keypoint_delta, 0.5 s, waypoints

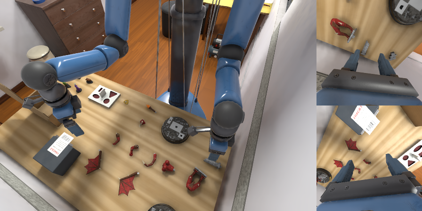R -322 499 278, -2 100 -5, -39 4 92, 94. L 184 587 192, 6 99 -10, 28 8 96, 56. Base. Camera 687, -3 83 56, 100 4 0

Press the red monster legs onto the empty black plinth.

R500500500 L489545480555485468544497513
